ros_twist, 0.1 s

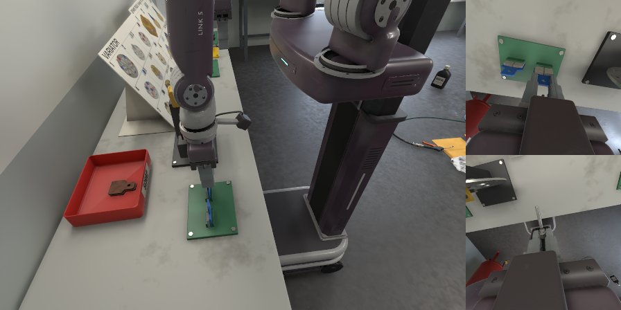R 285 -109 1061, 0 0 -100, -1 -100 0, 12. L 362 257 895, -1 0 -100, -1 -100 0, 23. Base. Camera 330 632 1303, -5 -73 -68, -99 11 -4

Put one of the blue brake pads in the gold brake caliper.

right_twist: {linear: {x: 0.000, y: 0.000, z: 0.000}, angular: {x: 0.00, y: 0.00, z: 0.00}}
right_gripper: {position: 0.000}
left_twist: {linear: {x: 0.009, y: -0.017, z: 0.201}, angular: {x: 0.00, y: 0.00, z: 0.00}}
left_gripper: {position: 0.000}
cmd_vel: {linear: {x: 0.000, y: 0.000}, angular: {z: 0.00}}
